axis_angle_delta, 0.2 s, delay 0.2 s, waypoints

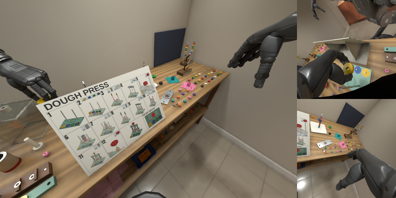R 443 -240 329, 0 0 -100, 100 0 0, 96, tips 15 -12 123, 21 106 124, 4 106 125, -13 107 122, -28 104 102. L 400 428 222, 0 1 -100, 1 100 1, 37, tips 15 -21 124, 24 -73 126, 6 -74 125, -10 -43 56, -22 -42 51. Base. Head 5 33. Camera 156 8 464, 75 7 -66, 9 -100 -1

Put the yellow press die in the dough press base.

right position: 0.0 0.0 0.0; rotation: 0.28 -0.96 0.04 0.1
left position: -1.6 -0.7 -10.1; rotation: -0.28 0.12 -0.95 1.4; gripper: 2.3; thumb: 0.2 -1.9 -0.5; index: -0.1 1.1 -0.2; middle: 0.0 1.0 -0.3; ring: 0.0 0.0 0.0; little: 0.0 0.0 0.0
base: 0.0 0.0 0.0
head: -0.2 0.1
